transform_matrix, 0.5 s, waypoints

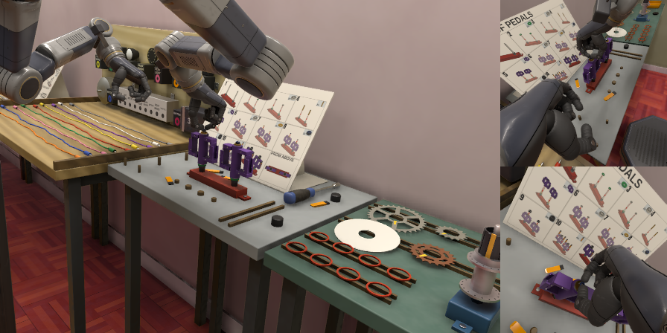R 465 52 135, 0 0 -100, 99 -10 0, 0, tips 17 36 106, 19 56 109, 6 45 63, -10 42 56, -22 42 51. L 368 264 179, -32 -34 -88, -72 69 0, 14, tips 18 -27 106, 17 -67 108, 6 -44 74, -10 -40 66, -21 -39 60. Base. Camera -260 -757 390, 72 63 -30, 68 -73 9
right matrix: 0.101 0.995 0.003 0.465 0.995 -0.101 0.002 0.052 0.002 0.003 -1.000 0.135; gripper: 0.000; thumb: 0.017 0.036 0.106; index: 0.019 0.056 0.109; middle: 0.006 0.045 0.063; ring: -0.010 0.042 0.056; little: -0.022 0.042 0.051
left matrix: -0.608 -0.725 -0.324 0.368 -0.642 0.689 -0.336 0.264 0.467 0.003 -0.884 0.179; gripper: 0.014; thumb: 0.018 -0.027 0.106; index: 0.017 -0.067 0.108; middle: 0.006 -0.044 0.074; ring: -0.010 -0.040 0.066; little: -0.021 -0.039 0.060
base: 0.000 0.000 0.000

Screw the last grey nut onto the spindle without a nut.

right matrix: 0.901 0.434 0.002 0.463 0.434 -0.901 -0.002 0.052 0.000 0.003 -1.000 0.133; thumb: 0.020 0.056 0.093; index: 0.024 0.035 0.092; ring: -0.011 0.043 0.055; little: -0.021 0.042 0.051
left matrix: -0.608 -0.725 -0.322 0.369 -0.644 0.688 -0.334 0.264 0.464 0.004 -0.886 0.179; index: 0.019 -0.068 0.108; ring: -0.010 -0.039 0.065
base: -0.001 -0.001 0.000
